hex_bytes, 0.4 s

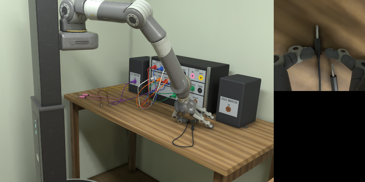R 300 592 1536, 28 87 42, 92 -11 -38, 21, tips 0 -23 156, 30 125 157, 0 21 160, -30 125 157. Camera 599, 1 27 96, 100 -3 0

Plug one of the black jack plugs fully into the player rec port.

800800800800800800F178008307F58008008008007AC800800800800
